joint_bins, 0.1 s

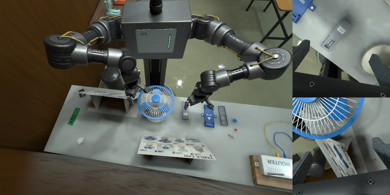R joints 119 17 -107 130 -66 16 129, 389 -116 350, 0 1 -100, 96 -28 0, 110. L joints 106 36 -121 132 -66 -4 -155, 400 250 233, 1 0 -100, 40 -92 1, 110. Torso joints 815. Base. Camera 762 -4 1095, -43 -6 -90, -3 100 -5

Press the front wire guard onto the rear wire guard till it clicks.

128 143 123 133 125 125 116 254 127 128 128 128 128 127 128 255 129 128 128 128
